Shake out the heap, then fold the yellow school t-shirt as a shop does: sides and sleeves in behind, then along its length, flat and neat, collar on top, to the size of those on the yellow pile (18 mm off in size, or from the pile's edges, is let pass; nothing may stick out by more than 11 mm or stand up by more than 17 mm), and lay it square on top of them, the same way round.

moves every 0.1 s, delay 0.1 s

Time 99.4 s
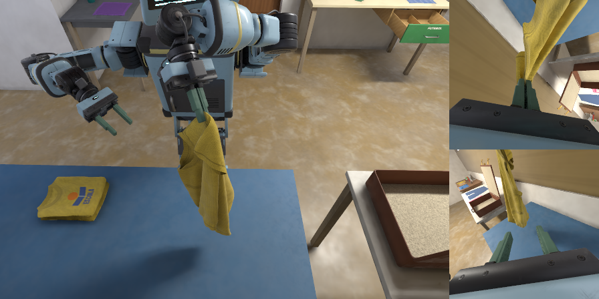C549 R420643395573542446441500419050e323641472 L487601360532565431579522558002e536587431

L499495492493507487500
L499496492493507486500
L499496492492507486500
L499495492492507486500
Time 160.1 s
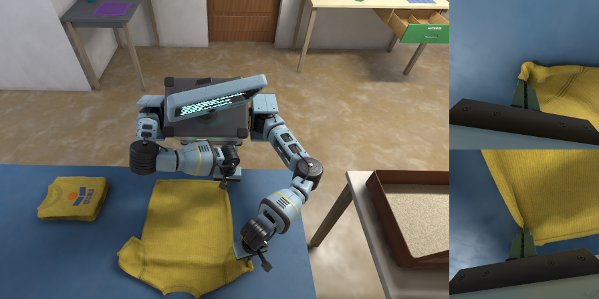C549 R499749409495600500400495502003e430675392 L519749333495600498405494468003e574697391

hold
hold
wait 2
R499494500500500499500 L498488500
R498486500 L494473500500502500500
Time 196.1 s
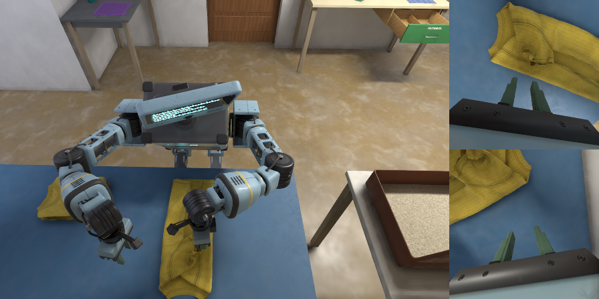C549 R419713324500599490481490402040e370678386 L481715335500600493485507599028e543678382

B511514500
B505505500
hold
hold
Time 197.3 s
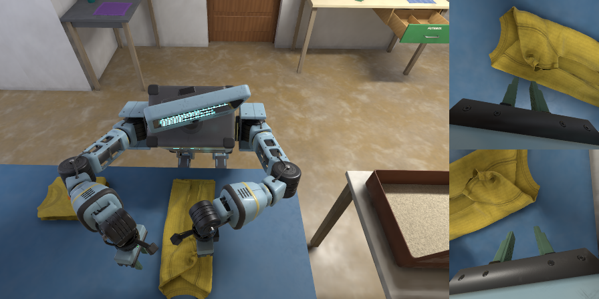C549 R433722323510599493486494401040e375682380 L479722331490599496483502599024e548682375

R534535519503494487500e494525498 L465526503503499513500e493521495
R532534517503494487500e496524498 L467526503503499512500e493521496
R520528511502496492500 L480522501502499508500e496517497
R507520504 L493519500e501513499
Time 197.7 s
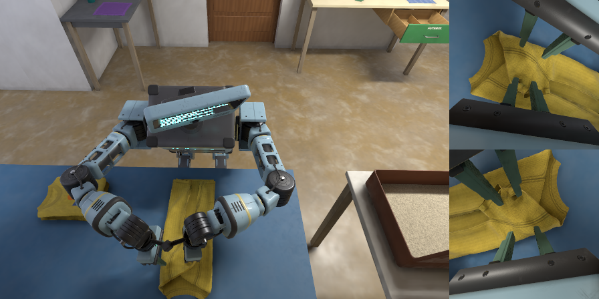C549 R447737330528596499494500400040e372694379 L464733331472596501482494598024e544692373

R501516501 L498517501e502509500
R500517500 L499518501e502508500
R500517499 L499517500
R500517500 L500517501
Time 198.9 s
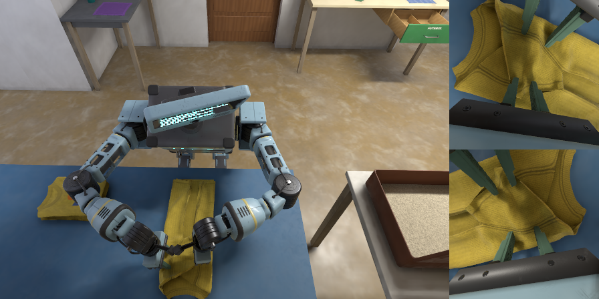C549 R448748331529596499494500400040e372701378 L474745334478597500482495598024e551698374

L516500503500500497500e511494504
R500499500 L516498502500500497500
R499487499501500502500 L512486500500501496500
R498473498501500505500 L508474497500502495500
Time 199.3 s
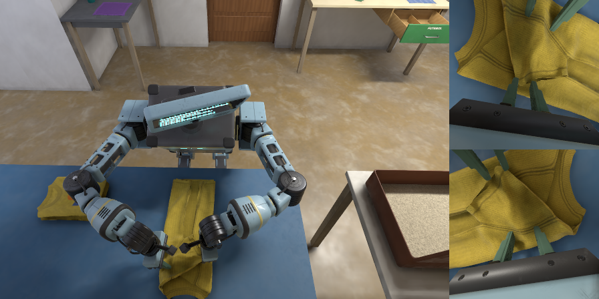C549 R448747331529596499494501400040e372700378 L481744335483599500482497598024e555696375

R497466497500500506500 L506467497500503495500
R497467497500500505500 L506469498500502496500
R498480498500500503500 L504481498500501498500
L501494499
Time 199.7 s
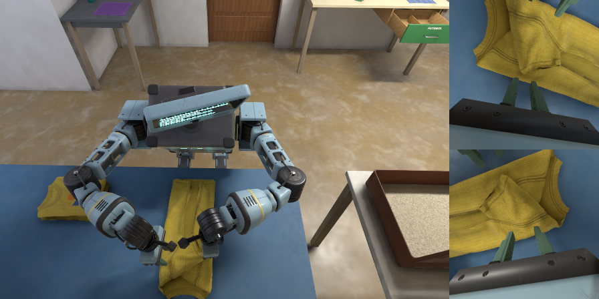C549 R447733329522598499494501400040e376693377 L483731334489599500485498599024e553689375

R500501500
R500500500
R500500498500500501500 L500501497500501499514
R499505484501499504500e517496495 L501507481501503498500
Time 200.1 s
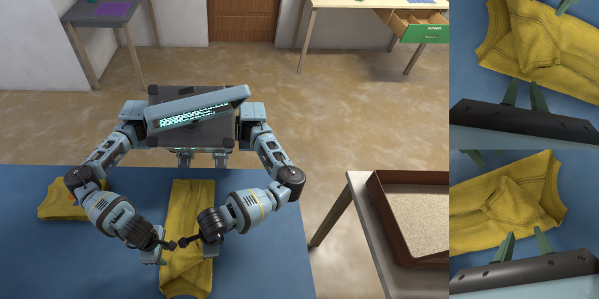C549 R447733330521598499494501400040e376692377 L483730334489599501485498599024e553689375

R498510471503498507500 L502514465502506496500
R498512466503498508500 L503517459502507496500e464503491
R497511468502498508500 L502515460502507496500
R497508475501499507500 L502510469501506497500
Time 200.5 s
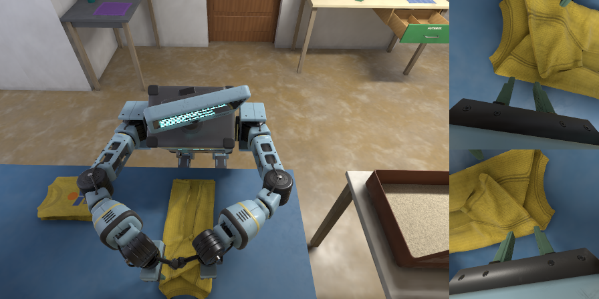C549 R447736319513599503496504400040e389691374 L484735321494600504492495600038e543690373

R499505483501499505500 L501508479501504498500
R499504487501499504500 L501506484500502498500
R499504489500500503500 L501506485500502498500
R499505488500500503500 L501506485500503498500
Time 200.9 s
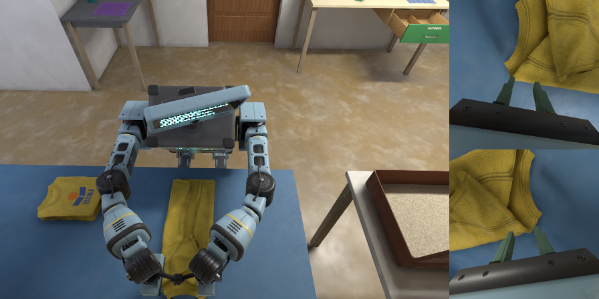C549 R446739310504600506498506400040e404692373 L485739310498600506499494600038e528692371

R499504487501499503500 L500506486501503498500
R500503492501499503500 L501504490
hold
L500500499
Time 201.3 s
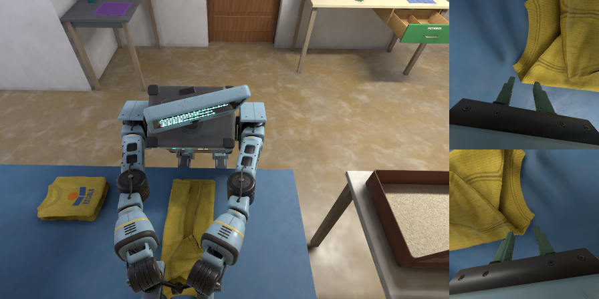C549 R446740306500600507498507400040e420694375 L485741305500600508502492600038e512694373

hold
hold
hold
R501511502500500500508 L499510499
R501520504 L498519498
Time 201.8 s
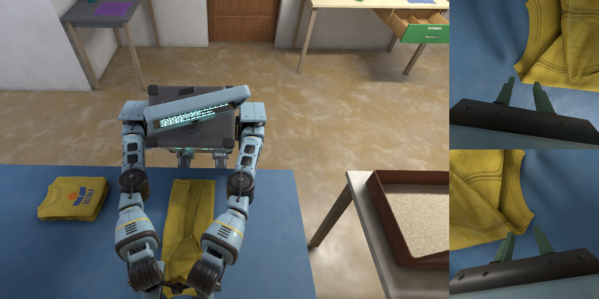C549 R445740306500600507498507400040e421694375 L485741305500600507502493600038e512694373

R500518503 L497517499
R500510501 L499509499
R501506501 L501506500
R501505500 L500506500
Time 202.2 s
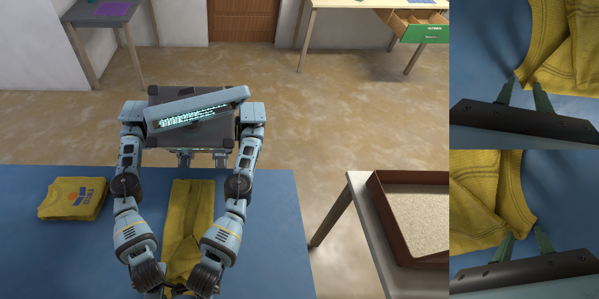C549 R445747307500600507498507400048e414697373 L485747304500600507502493600038e510697373

hold
R500502500
hold
hold
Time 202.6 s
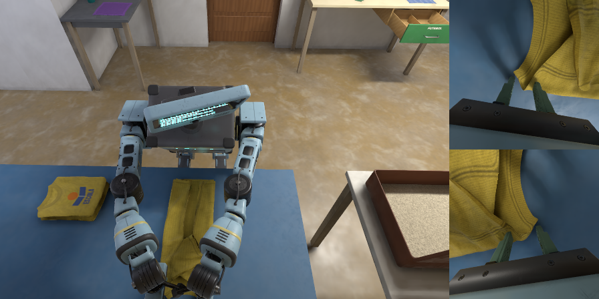C549 R446748307500600507498507400048e414698373 L485748304500600507502493600038e510698373

hold
R500501501500500500497 L500502501500500500497
L500502502500500500496
R500501501499500500497 L500502502
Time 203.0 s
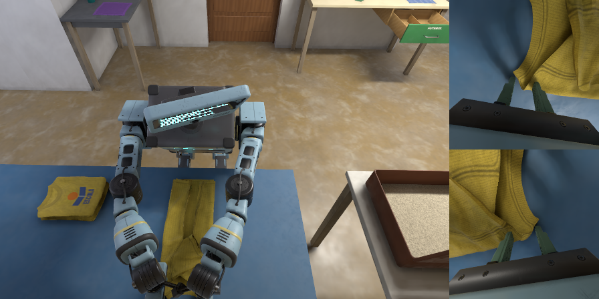C549 R446748308500600507498507400045e413698373 L485748305500600507502493600035e511698373

R500502502 L500502501500500500497
R500502502500500499497 L500502502
R500502502 L500502502500500500497
R500502502500500500497
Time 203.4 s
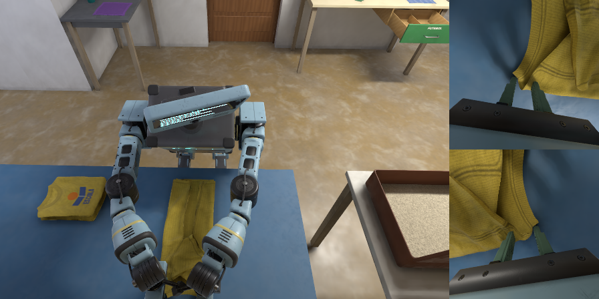C549 R446748308500600507498507400039e410698373 L485748306500600507502493600029e515698372

R501502502 L500503501500500500497
R500502502500500500497 L500503502
R500503503 L500503502500500500497
R500503502500500500497 L500503502
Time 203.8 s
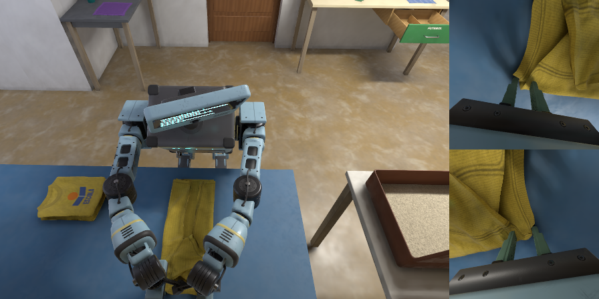C549 R446748309500600506498506400033e408697373 L485748306500600507502493600023e518698371

R500503502 L500503502500500500497
R500503502500501500497 L500503502
R500503502e497496499 L500503501500500501497
R500504502501500500497e498497501 L500503502
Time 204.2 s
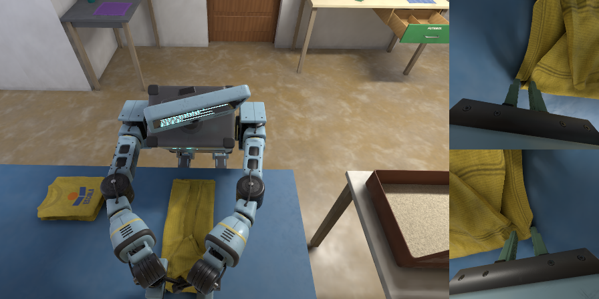C549 R446748310500600506497506400028e406697373 L485748307500600507502493600017e520698371

R500504502e497501501 L500503502500500500497
R500504502500500500497 L500503502
R500504502 L500503501500500500497
R500504502500500500497 L500503501
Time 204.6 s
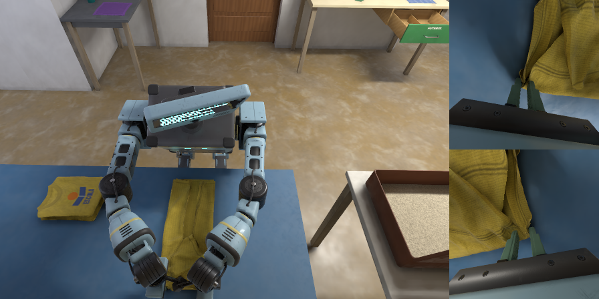C549 R446748311500600507498507400022e405696373 L485748308500600507502493600012e523698371

R500504502 L500504500500500500497
R500504501500500500497
R500504501
R500504500500500500497
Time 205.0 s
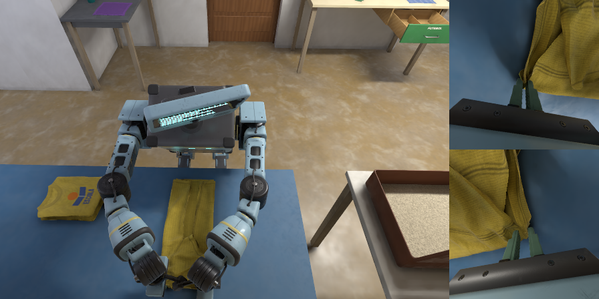C549 R446748312501600506498506400018e403696373 L485748308500600507502493600008e523698371

hold
hold
R500504500501500500492 L500503500
R500504500501500500492
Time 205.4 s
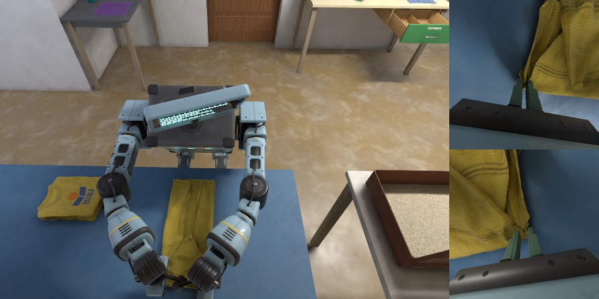C549 R446748312501600507498507400009e403696373 L485748308500600507502493600008e523698371

R499504500 L500503499500500500495
R499503501 L500502500
hold
R500502500 L501502500
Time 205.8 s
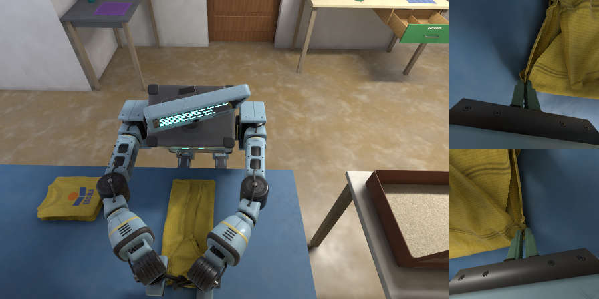C549 R446748313501600507498507400007e403696373 L484748308500600507502493600004e524698371

hold
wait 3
R499496502498500501500 L501495502498500500500
R499489504496500501500 L501488504496500500500
R500484504495500500495 L500484504496500500500e517487502
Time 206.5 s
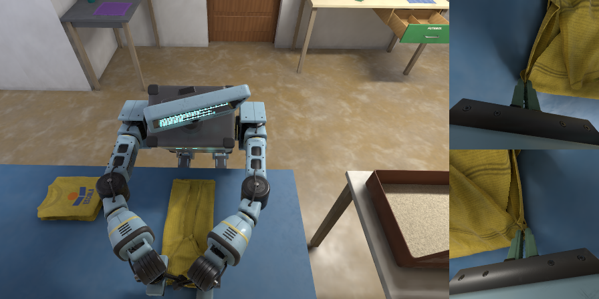C549 R446747313500600506498506400006e402696373 L485747309500600506502494600004e526697371

R500483505495500500500 L500484505496500500500
R499482507494500500500 L500482507494500500500
R500481509492500500500 L500480509491500501500
R500480511491500500500 L500480511491500501500
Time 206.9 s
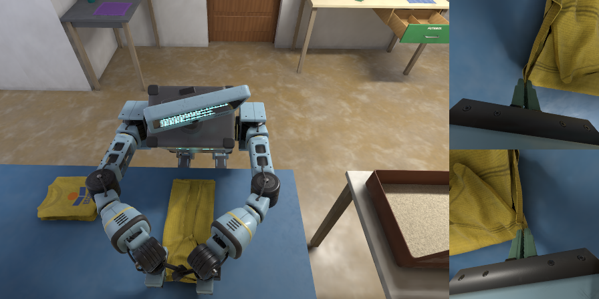C549 R446740315500600497497497400004e394691373 L485740311500600498502502600004e534692371

R500480513491500500500e481484505 L500480512491500500500
R500481514491499500500e480484507 L500481514491500500500
R500482517490500500500e481486507 L500481516490500501500
R500482518490500500500e481487508 L500482518490500501500
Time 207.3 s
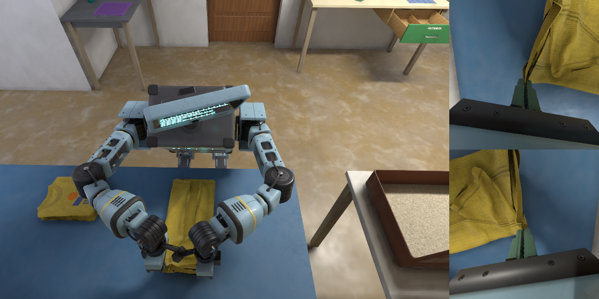C549 R446731321500599483498483401004e385685376 L485731317500599484502516599004e545686374

R500482518490500500500 L500482519490500500500
R500485520491500501500 L500485520490500500500
R500487521491500501500 L500487521491500500500e515488508
R500488522491500500500 L500488522491500500500e514489508
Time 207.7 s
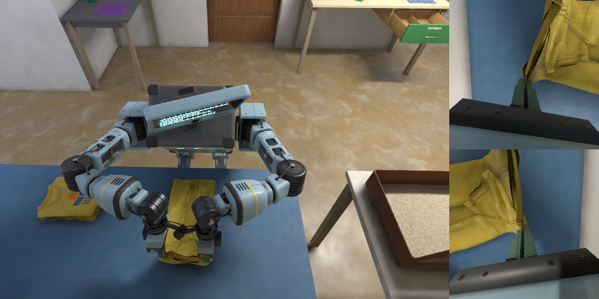C549 R446724329499595468498468405004e377679380 L485724325499595468502532595004e554681377

R500489521492500500500 L500489521492500500500e511490507
R500493513495500500500 L500493513496500500500
L501497504499500500500
L500501499
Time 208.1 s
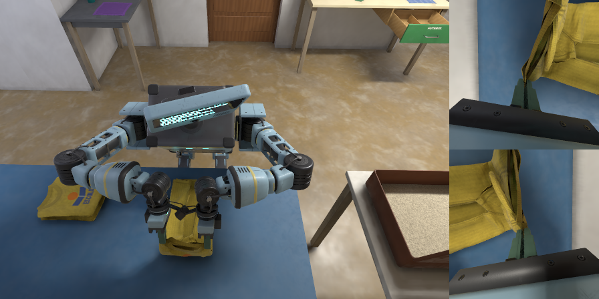C549 R446719338499590457498457410004e373676382 L485719334499591458502542591004e558677380

hold
hold
hold
hold
hold
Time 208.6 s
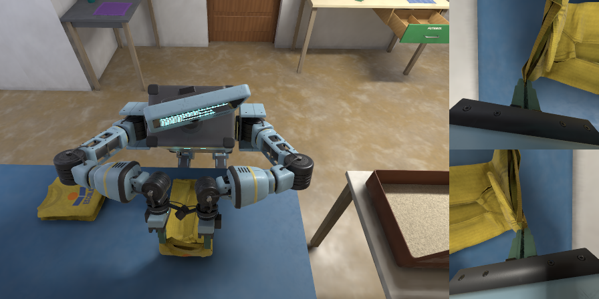C549 R446720337499591458498458409004e373676382 L485720333499591458502542591004e558677380

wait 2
R500486508503500500500 L500486508502500500500
R499473515506500500500 L500473515505500500500
R499473517505500500500 L500473517505500500500
R500481515503500500500 L500481515503500500500
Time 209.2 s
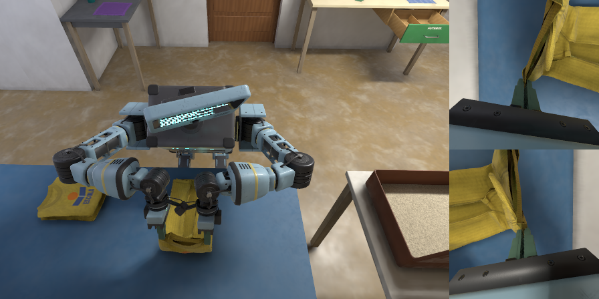C549 R446714341499592462498462408004e373673383 L485714337499592461502539592004e558675381

R500484513502500500500e500489505 L500484513502500500500
R500485513502500500500e499488506 L500486512502500500500
R499491509 L500491508
L500497503
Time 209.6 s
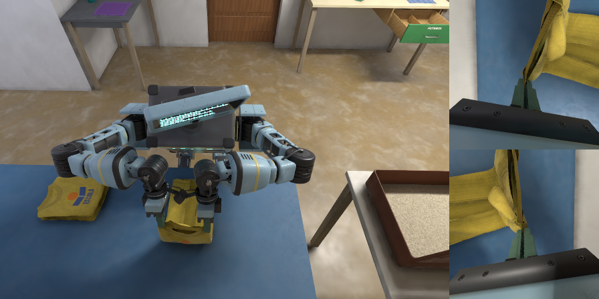C549 R446706347500594465498465406004e373668385 L484706343499594465502535594004e558671382

hold
hold
L500500500
hold
hold
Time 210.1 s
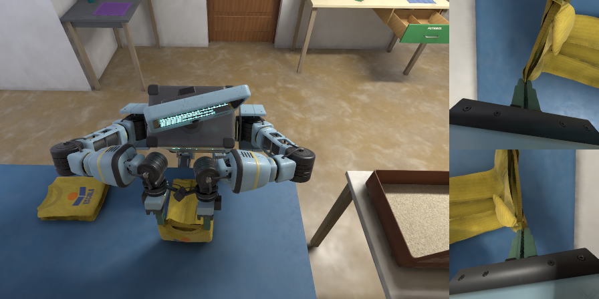C549 R445705348500594466498466406004e372668386 L484705344499594465502535594004e558670383

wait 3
R500500499 L500500499
R500500498 L500500498 B498500500
R500500497 L500500497 B497500500
R500500497 L500500497 B496500500
R500500495 L500500495 B495500500
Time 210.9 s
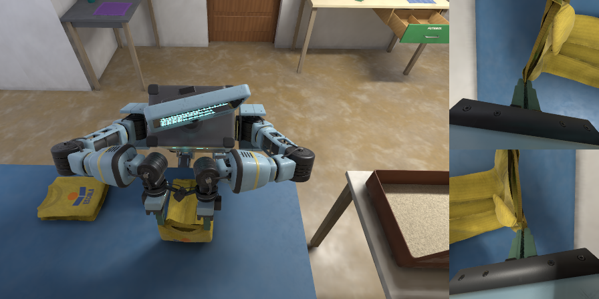C549 R445705348500594466498466406004e373668386 L484705344499594465502535594004e558671383

R500500493 L500500493 B494500500
R500500493 L500500493 B493500500
R500500492 L500500492e498498500 B492500500
R500500491 L500500491 B491500500
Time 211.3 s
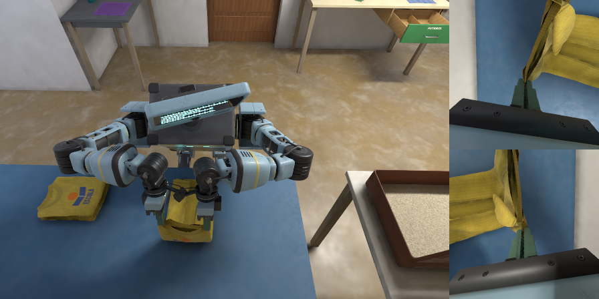C549 R445705348500594466498466406004e373669388 L484705343499594466502534594004e557671385

R500500490 L499499490500500500500 B489500500
R500500488 L499500488 B488500500
R500499488 L500500488 B488500500
R499500487 L500500487 B487500500
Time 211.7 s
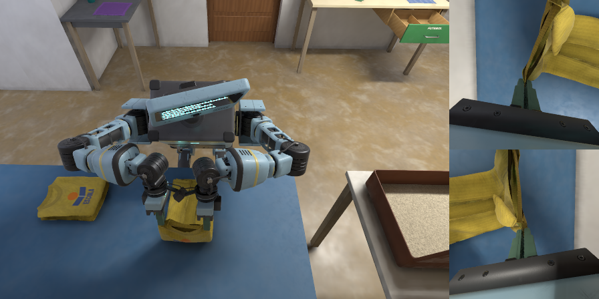C549 R446705348500594466498466406004e375669392 L484705343499594466502534594004e555671389

R499500486 L500500486 B486500499
R500500486 L500500486 B486500499
R500500485 L500500485 B485500500
R500500484 L500500484 B484500500
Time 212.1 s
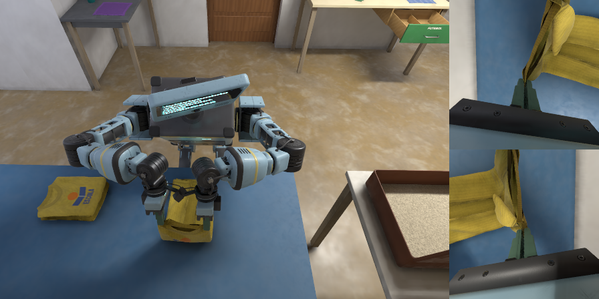C549 R445705348500594466498466406004e377670397 L484705343499594466502534594004e553672394

R500500484 L500500484 B484500500
R500499484 L499500484 B484500500
R499500483 L499500483 B484500500
R499500483e508499498 L500500483e490498498 B484500500
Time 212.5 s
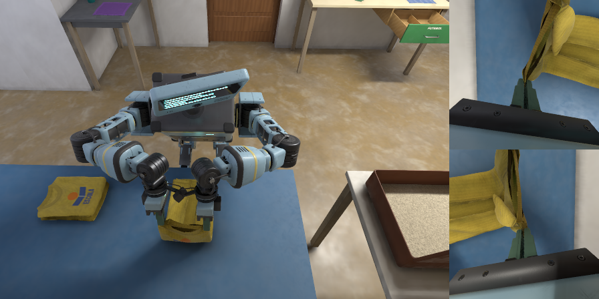C549 R445705347500594466498466406004e380672402 L484705343499594466502534594004e550673399

R500500483e510497498 L500500484 B483500500
R500499483e509499498 L500499484 B483500500
R500499484e508503497 L500500484 B483500500
R499501483e510503496 L499501483 B484500499
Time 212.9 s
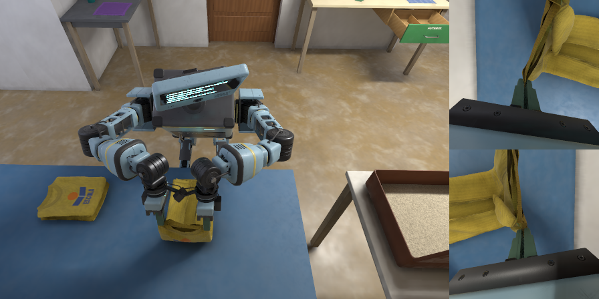C549 R445705347500594466498466406004e384671409 L484705343499594466502534594004e546673406

R499501483 L499501483 B484500499
R500500484 L499500484500500499500 B484500500
R500500485 L500499485 B485500500
R500500486 L500500485 B485500500
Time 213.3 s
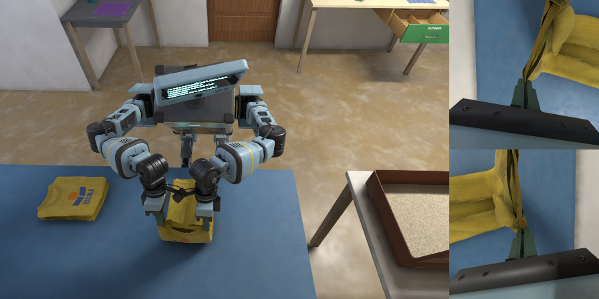C549 R445705347500594466497466406004e389673415 L484705343499594466502534594004e540674412

R499500485 L500501485 B486500500
R500499486 L500500487 B487500500
R500500487 L499500487 B487500500
R500501488 L500501488 B488500500
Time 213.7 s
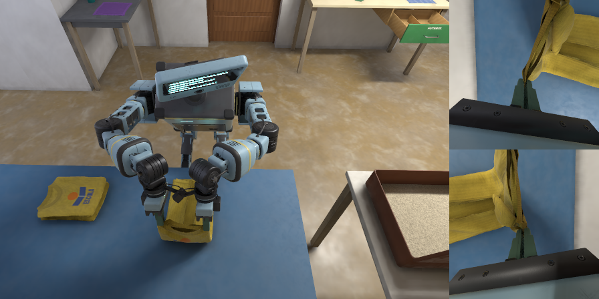C549 R445705347500594466498466406004e394674420 L484705343499594466502534594004e534675417

R499500489 L500500489 B489500500
R500500490 L500499490 B490500500
R500500491 L499500491 B491500500
R500500492 L500500492 B492500500
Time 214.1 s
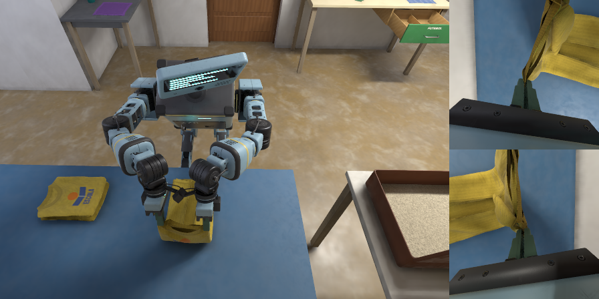C549 R445705347500594466497466406004e399675424 L484705343499594466502534594004e529676421

R500500493 L500501493 B493500500
R499500494 L500501494 B494500500
R500500495 L500500495 B495500499
R500500497 L500500496
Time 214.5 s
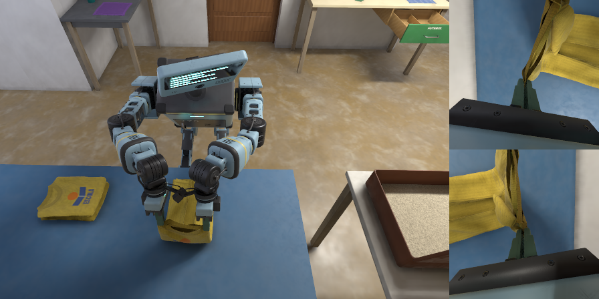C549 R445705348500594466498466406004e403675427 L484705343499594466502534594004e524676425

R500500498 L500500498 B498500500
R500500498500500501500
hold
hold
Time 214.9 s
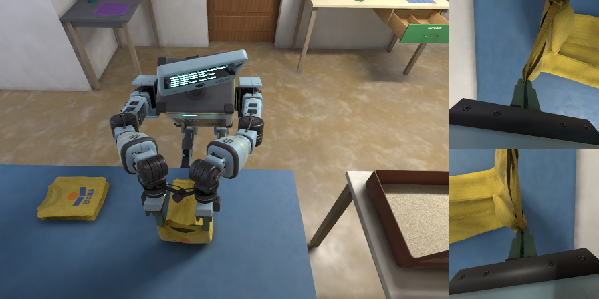C549 R445705348499594466498466406004e404676428 L484705343499594465503535594004e522676426

L500500499
hold
hold
hold
hold
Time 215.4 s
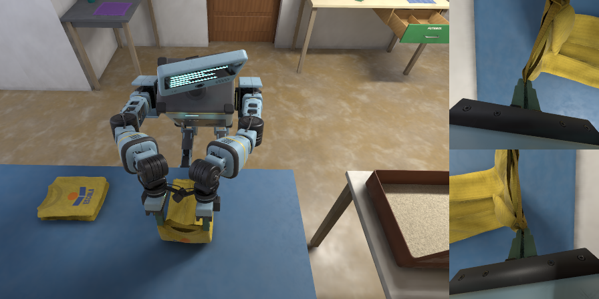C549 R445705348499594466498466406004e405675428 L484705343499594465503535594004e522676426

hold
R500501508499500500500 L500500510499500500500
R501502517497500500500 L500500520497500500500
R501501521496500500500 L501500524497500501500
R500501521497500500500 L500500525497500501500
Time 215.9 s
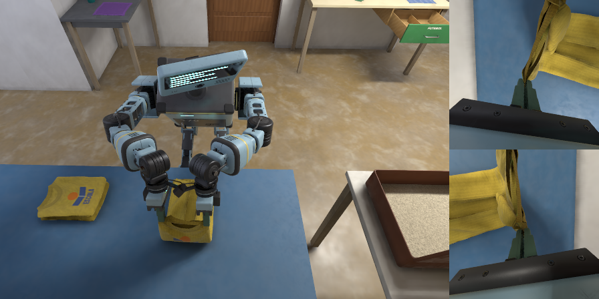C549 R445706352499593463498463407004e398675428 L484706349499593463502537593004e531676425

R500506521496500500500 L500504526496500500500
R501511524495500500500 L500509529495500500500e531499505
R500513526494500500500 L501512531494500501500e533500507
R500513527494499500500 L501512532493500501500e529500507
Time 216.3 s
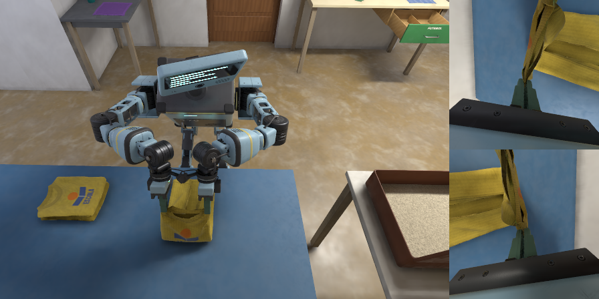C549 R445709362499590456497456410004e386676430 L484708361499590456502544590004e545676427

R501515527493499500500 L500514532493501500500
R501518527493500500500e482500506 L500516531493501500500
R501520527493500500500e483501506 L500518531493500500500
R501518527492500500500 L500518532493500500500
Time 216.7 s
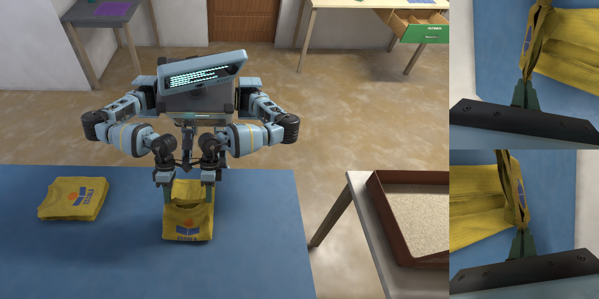C549 R445716374499584446498446416004e376676432 L484715375499584446502554584004e556677430

R500519527492500500500 L500519531493500500500
R500519527492500500500 L500519529492500501500
R500519527493500500500 L501519528492500501500
R500519526493500501500 L501520528493500500500e504504500
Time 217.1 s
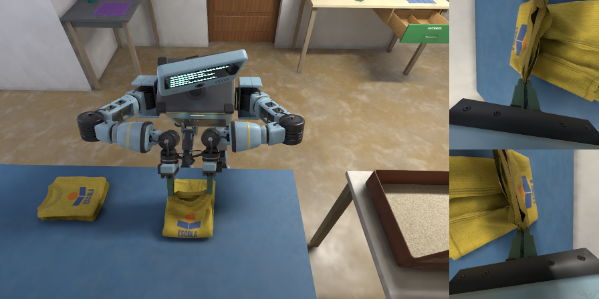C549 R445724385499578437498437422004e371679434 L484723386498578438502562578004e562679431

R500519525492500501500 L501519527493500500500
R501517523492500500500 L500517524492500500500
R501515522492500500500e506505496 L500516523492500500500
R501515521493500500500e508505495 L500516523493500500500
